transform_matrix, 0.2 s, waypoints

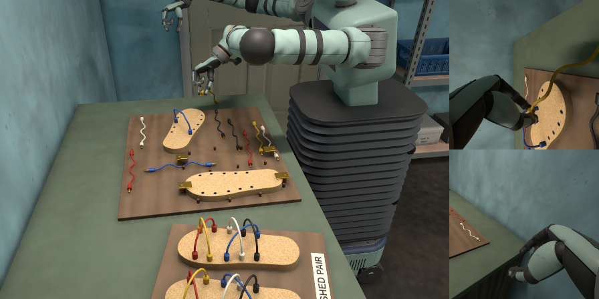R 616 -262 223, 3 52 -85, 92 33 23, 16, tips 13 20 105, 13 59 105, 5 36 62. L 535 41 107, 18 57 -80, -94 34 3, 3, tips 13 -26 105, 14 -44 106, 6 -38 55. Base. Camera 593 1162 632, -10 -82 -56, -99 12 0
right matrix: -0.398 0.917 0.027 0.616 0.786 0.326 0.525 -0.262 0.473 0.230 -0.851 0.223; gripper: 0.016; thumb: 0.013 0.020 0.105; index: 0.013 0.059 0.105; middle: 0.005 0.036 0.062
left matrix: -0.287 -0.940 0.184 0.535 -0.748 0.340 0.570 0.041 -0.598 0.026 -0.801 0.107; gripper: 0.003; thumb: 0.013 -0.026 0.105; index: 0.014 -0.044 0.106; middle: 0.006 -0.038 0.055
base: 0.000 0.000 0.000

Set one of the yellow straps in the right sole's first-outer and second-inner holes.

right thumb: 0.013 0.020 0.104; middle: 0.005 0.037 0.063
left matrix: -0.240 -0.968 0.075 0.535 -0.820 0.243 0.518 0.039 -0.519 0.063 -0.852 0.121; gripper: 0.000; thumb: 0.014 -0.038 0.102; index: 0.014 -0.038 0.103
